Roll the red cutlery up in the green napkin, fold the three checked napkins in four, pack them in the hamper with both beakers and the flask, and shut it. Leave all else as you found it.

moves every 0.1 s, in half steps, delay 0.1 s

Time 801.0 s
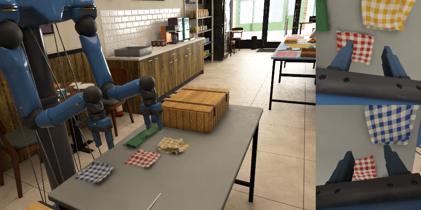C520 R432627481508600496413509549061e354596497 L485630523507600495587491452059e421592576

R483500482 L483500482 B503512500
R483500482 L483500482 B503511500
R483498484 L483500486 B503510500
R484498486 L484500486 B503509500
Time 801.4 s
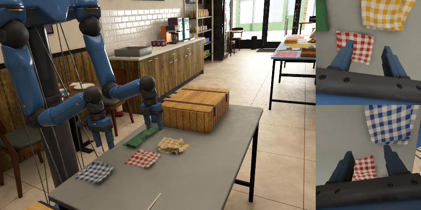C520 R433627481508600496413509549061e355596503 L485630523507600495587491452059e425592579

R488500489 L488500489 B502508500
R492500490 L492500490 B502507500
R493500492 L493500492 B501505500
R493500494 L495498495 B501504500
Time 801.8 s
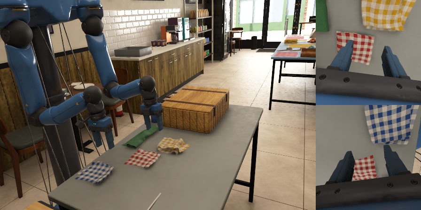C520 R433627481508600496413509549061e356596505 L485630523507600495587491452059e426592581

L495498497
R497500497 L497498497
R497500495 L497500495 B501500500
R495500495 L495500495 B501502500
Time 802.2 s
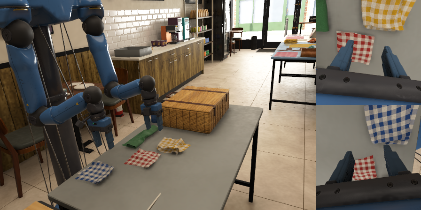C520 R432627481508600496413509549061e356596506 L485630523507600495587491452059e427592581

R493500496 L493500496 B502503500
R490498498 L490500498 B503505500
R488498498 L488500498 B505506500
R487500495 L485500495 B506507500
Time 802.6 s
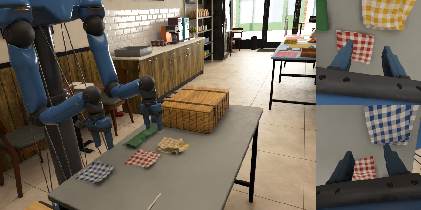C520 R432627481508600496413509549061e357596507 L485630523507600495587491452059e428592582

R483500492 L481500492 B507507500
R480500490 L480500490 B507509500
R475500491 L478498489 B507510500
R475500491 L475498491 B508510500
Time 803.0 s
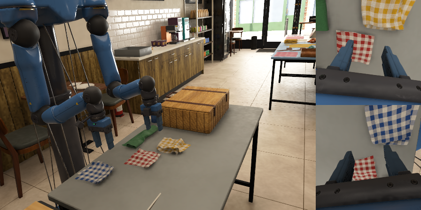C520 R433627481508600496413509549061e358596510 L485630523507600495587491452059e430593584

R473498490 L473500492 B509511500
R471498490 L471500490 B510512500
R472500488 L472500488 B510512500
R472500488 L472500488 B510512500
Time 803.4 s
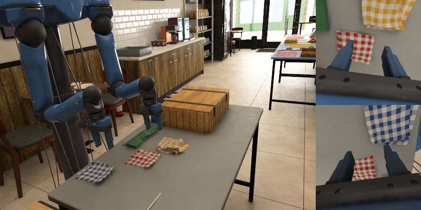C520 R432627481508600496413509549061e359596514 L485630523507600495587491452059e433593587

R470500488 L470500488 B510512500
R470500489 L470500488 B510512500
R471500490 L470498489 B510512500
R471500490 L471498490 B510512500
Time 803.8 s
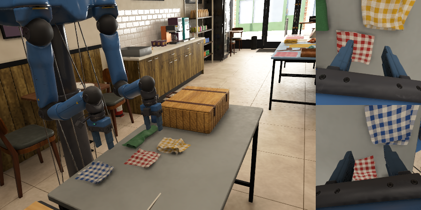C520 R432627481508600496413509549061e362595520 L485630523507600495587491452059e438594590

R472500488 L474500488 B509512500
R474500488 L474502488 B509511500
R475500491 L473500490 B508511500
R475498491 L477498491 B508510500
